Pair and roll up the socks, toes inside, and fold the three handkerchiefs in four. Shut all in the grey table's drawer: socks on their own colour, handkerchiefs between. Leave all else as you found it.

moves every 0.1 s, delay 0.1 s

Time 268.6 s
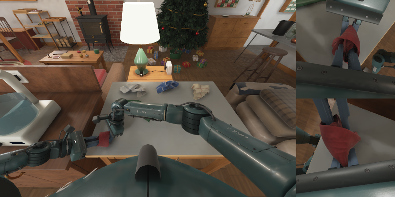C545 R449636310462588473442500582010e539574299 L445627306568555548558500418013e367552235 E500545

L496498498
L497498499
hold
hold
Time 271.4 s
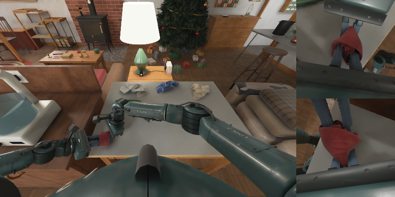C545 R449636310462588473442500582010e539574299 L447629308568555548558500418017e368555238 E500545

L500500500
L500500500500500500497
L500500500
L500500500500500500497
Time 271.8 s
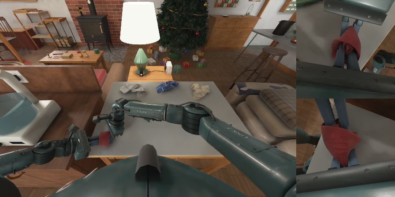C545 R449636310462588473442500582010e539574299 L447630308568555548557500418007e368555238 E500545

hold
hold
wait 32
R500500500500500500540
R500500500500500500540
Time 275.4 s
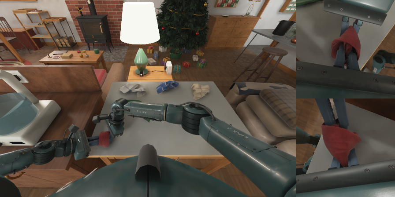C545 R449636310462588473442500582012e539574299 L447630308568555548557500418007e368555238 E500545

R500500500500500500540
R500500500500500500534
hold
hold
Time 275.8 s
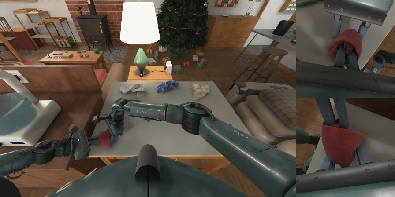C545 R449636310462588473442500582049e539574299 L447630308568555548557500418006e368555238 E500545

hold
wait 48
R502497501
R504493503
R508488506
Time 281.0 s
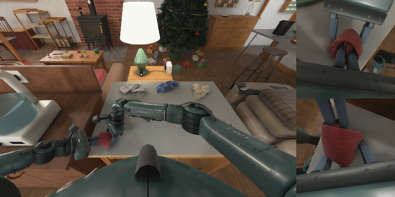C545 R450636310462588473442500582060e540573299 L447630308568555548557500418006e368555238 E500545

R510484508
R513480510
R515478510
R517477512
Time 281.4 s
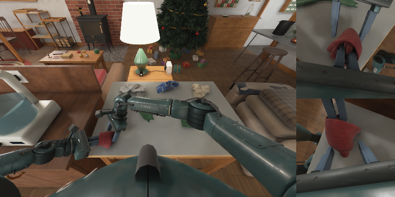C545 R454629314462588473442500582060e544570302 L447630308568555548557500418006e368555238 E500545

R518478512
R519477513500501500500
R521477514501501499500
R525476515501502498500
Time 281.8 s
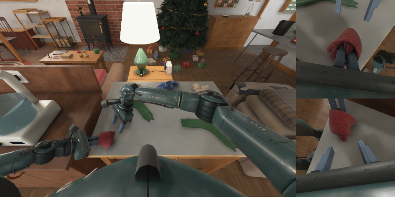C545 R462619319462588473443500582060e552566305 L447630308568555548557500418006e368555238 E500545

R529474517502502496500
R532473519503502495500
R533472521503503495500
R535471521503504495500
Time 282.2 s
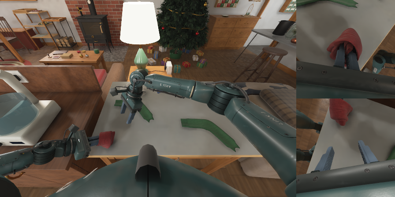C545 R474608326465591478445500583060e561558308 L447630308568555548557500418006e368555238 E500545

R537470521503503494500
R537470522503503493500
R535471521504503493500
R534472521504503493500
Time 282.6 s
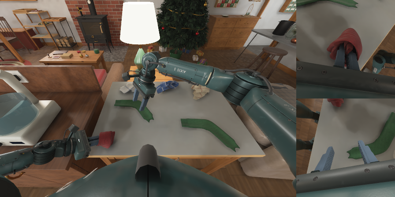C545 R490595336472595484449500586060e571549309 L447630308568555548557500418006e368555238 E500545

R533472520503502493500
R530473518503502493500
R526474517503501494500
R524475516503500494500
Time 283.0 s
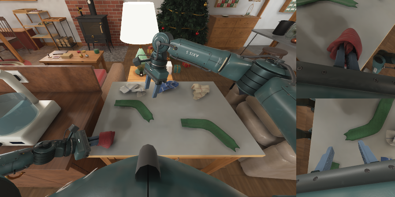C545 R504582344482598490453500588060e576540308 L447630308568555548557500418006e368555238 E500545

R523475515503500494500
R521475514504500494500
R520475513504500494500
R519477512503500494500
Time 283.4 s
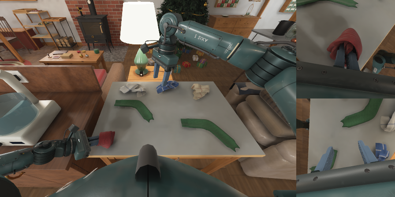C545 R514571351490599495453500588060e577532308 L447630308568555548557500418006e368555238 E500545

R517479512502500494500
R514483510502500495500
R510487507502500496500
R505493504
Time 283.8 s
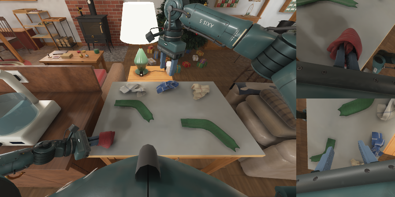C545 R522561356499600499453500588060e576525307 L447630308568555548557500418006e368555238 E500545

R501498501
R500500500
hold
L501499501
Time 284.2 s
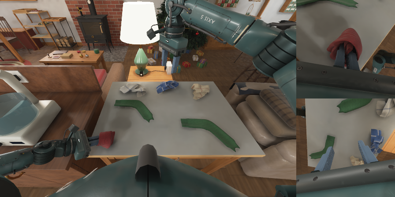C545 R523560356500600500453500588060e576524307 L447630308568555548557500418006e368555238 E500545

L504495504501500498500
L507489507502501497500
L510485510502501497500
L513481513503501496500
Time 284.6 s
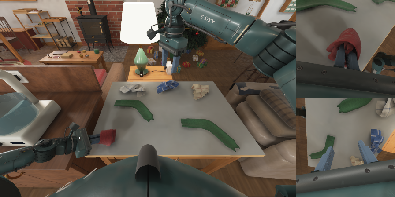C545 R523560356500600500453500588060e576524307 L449626310570552548557500418006e368556238 E500545

L514479514503502495500
L514478514503502495500
L515478515503501495500
L515479514503501495500
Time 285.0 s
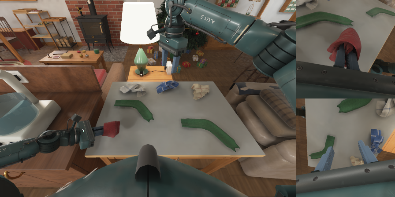C545 R523560356500600500453500588060e576524307 L455617316575545549555500416006e368557241 E500545

L513480513503501496500
L512482512503501496500
L510485510502501496500
L507490507501501497500
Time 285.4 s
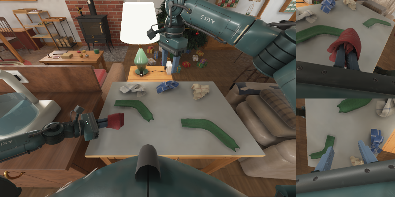C545 R523560356500600500453500588060e576524307 L461608322579537549553499415006e370559245 E500545

L504494504
L502498502501500500500
hold
hold
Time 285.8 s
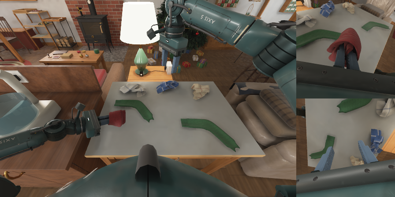C545 R523560356500600500453500588060e576524307 L462607323579536549553500415006e370559246 E500545

hold
hold
hold
hold
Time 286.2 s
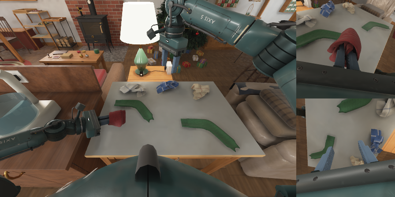C545 R523560356500600500453500588060e576524307 L462607323579536549553500415006e370559246 E500545

L507494504501500498500
L514488508502501497500
L520483511502501496500
L523480513503501495500
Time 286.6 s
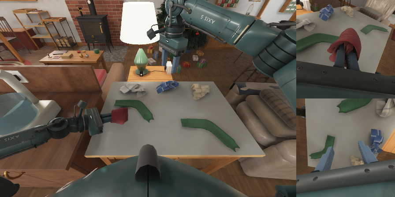C545 R523560356500600500453500588060e576524307 L466604325580533549552500415006e371560248 E500545

L526478514504501494500
L528477515504501494500
L530475516504501494500
L531474517504502493500
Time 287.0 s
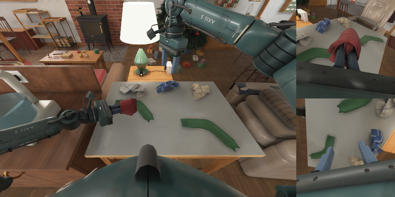C545 R523560356500600500453500588060e576524307 L478594332584523550551500414006e374563257 E500545

L531474517504502493500
L530475516503501493500
L529475515503501494500
L527477514504501494500
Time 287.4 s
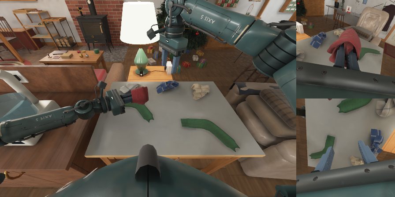C545 R523560356500600500453500588060e576524307 L491583339587512548549499413006e381566269 E500545

L524480513504501494500
L521482512503501495500
L517485509502501496500
L513489507501501497500
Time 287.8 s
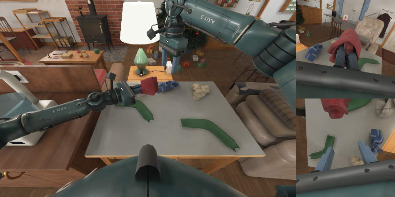C545 R523560356500600500453500588060e576524307 L502574345588502547547500412006e390569279 E500545

L507494504
hold
hold
L500500499
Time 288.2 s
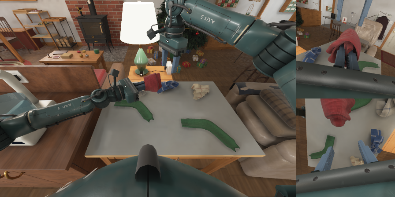C545 R523560356500600500453500588060e576524307 L504572346588500547547499412006e391569281 E500545

hold
hold
L500500500489500494500
L500500500476500487500
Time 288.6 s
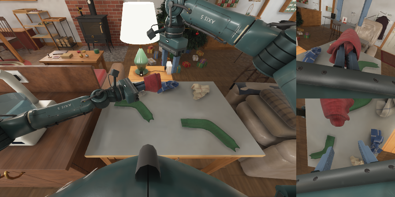C545 R523560356500600500453500588060e576524307 L504572346588500547547497412006e391569281 E500545

L500500500465500481500
L500500500459499478500
L500500500456499477500
L500500500455500476500
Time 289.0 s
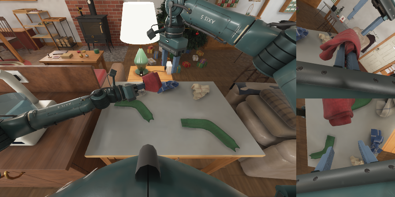C545 R523560356500600500453500588060e576524307 L504572346588501547535432435006e391569281 E500545

L500500500455500476500
L500500500455499476500
L500500500455499476500
L500500500455500476500
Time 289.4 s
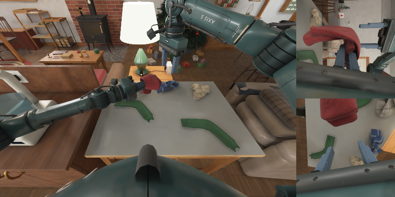C545 R523560356500600500453500588060e576524307 L504572346588501547503400496006e391570281 E500545

L500500500455500476500
L500500500455499476500
L500500500454499476500
L500499500454500476500
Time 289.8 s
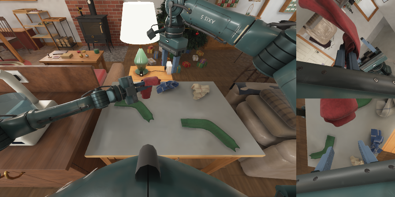C545 R523560356500600500453500588060e576524307 L504572346588501547469425559006e391569281 E500545

L500500500455500476500
L500500500455499475500
L500500500455499475500
L500500500455500476500
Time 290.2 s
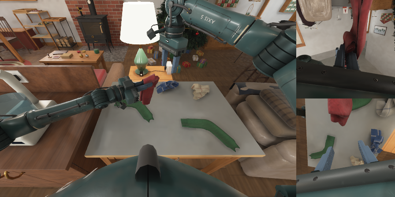C545 R523560356500600500453500588060e576524307 L504572346588500547454484587006e391569281 E500545

L500500500455500476500
L500500500455500476500
L500500500454500476500
L500500501455499476500
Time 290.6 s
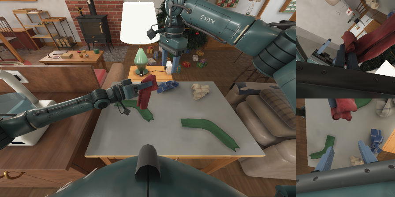C545 R523560356500600500453500588060e576524307 L504572346589501546464565567006e391568281 E500545

L500500500455499476500
L500500499455500476500e503513495
L500500500455500476500e508529489
L501500499453500474500e510531487
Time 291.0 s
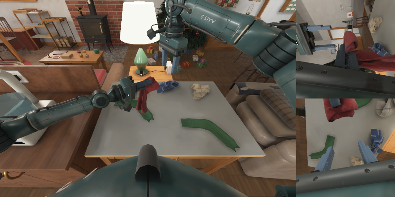C545 R523560356500600500453500588060e576524307 L504572346589501546490598518006e391570280 E500545

L500500500454499475500e507518492
L500500500455499476500
L500501500454500475500
L500500500454500475500
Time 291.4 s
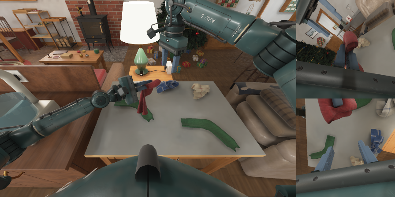C545 R523559356500600500453500588060e576524307 L504571346588500547525584451006e395580276 E500545

L500500500454499476504
L500500500456499477500
L500500500462499479500
L500500500471500484500
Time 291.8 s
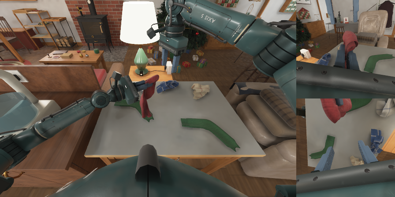C545 R523559356500600500453500588060e576524307 L504572346588501547545523414006e396583275 E500545

L500500500484500491500
L499500501494500497500
L500500500
hold
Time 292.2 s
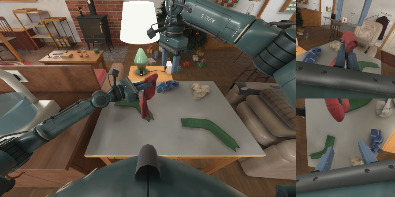C545 R523559356500600500453500588060e576524307 L504571346588500547547500412006e397585274 E500545

hold
L500500500
hold
hold
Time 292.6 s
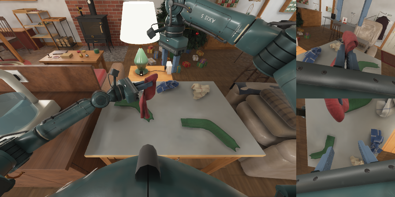C545 R523560356500600500453500588060e576524307 L504571346588500547547500412006e397585274 E500545

hold
hold
hold
hold
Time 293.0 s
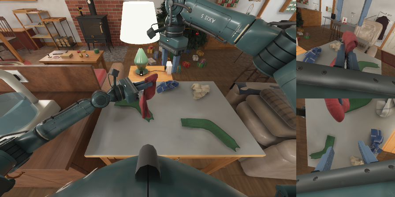C545 R523559356500600500453500588060e576524307 L504571346588500547547500412006e397585274 E500545

hold
hold
hold
hold
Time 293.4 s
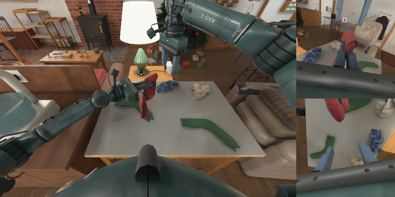C545 R523560356500600500453500588060e576524307 L504571346588500547547500412006e397585274 E500545

hold
hold
hold
hold
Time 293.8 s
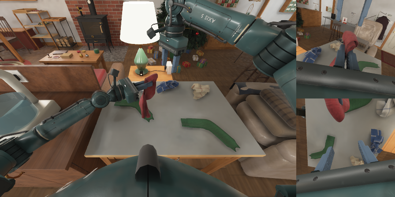C545 R523560356500600500453500588060e576524307 L504571346588500547547500412006e397585274 E500545

hold
hold
R497502498500500500496
R493504496
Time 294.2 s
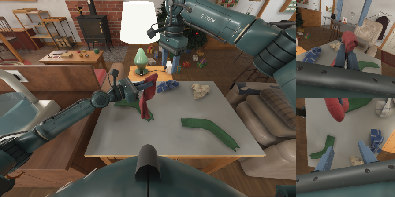C545 R523560356500600500453500588060e576524307 L504571346588500547547500412006e397585274 E500545

R490505495
R489505494
R488506494
R487506494
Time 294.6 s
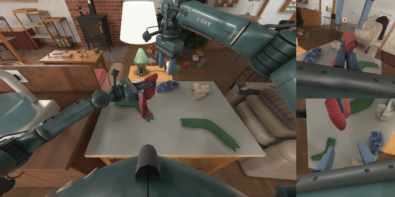C545 R518562354500600500453500588056e575525308 L504571346588500547547500412006e397585274 E500545

R487506494
R489505494
R490505494
R491505495
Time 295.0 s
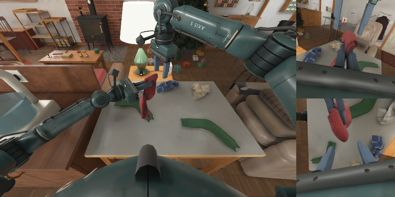C545 R513564351500600500453500588056e572526308 L504571346588500547547500412006e397585274 E500545

R491504495
R491504495
R491504495
R492503496
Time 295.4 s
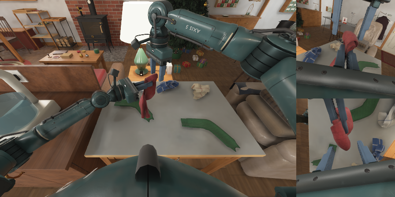C545 R509566349500600500453500588056e570527309 L504571346588500547547500412006e397585274 E500545

R494503497
R495502498
R497501499
hold
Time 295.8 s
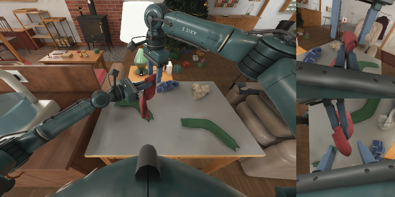C545 R507567348500600500453500588056e569527309 L504571346588500547547500412006e397585274 E500545

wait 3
R500500500500500500493
hold
hold
R500500500500500500493
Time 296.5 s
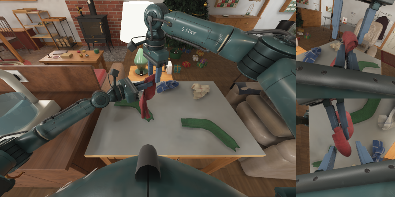C545 R506567348500600500453500588049e569527309 L504571346588500547547500412006e397585274 E500545

hold
R500500500500500500493
hold
R500500500500500500493
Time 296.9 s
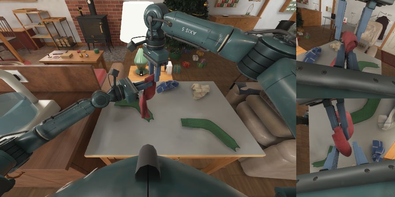C545 R506567348500600500453500588035e569527309 L504571346588500547547500412006e397585274 E500545

hold
R500500500500500500493
hold
R500500500500500500493
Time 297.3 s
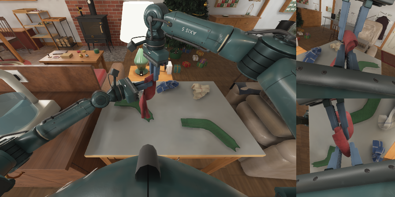C545 R506567348500600500453500588021e569527309 L504571346588500547547500412006e397585274 E500545

hold
R500500500500500500495
hold
R500500500500500500497
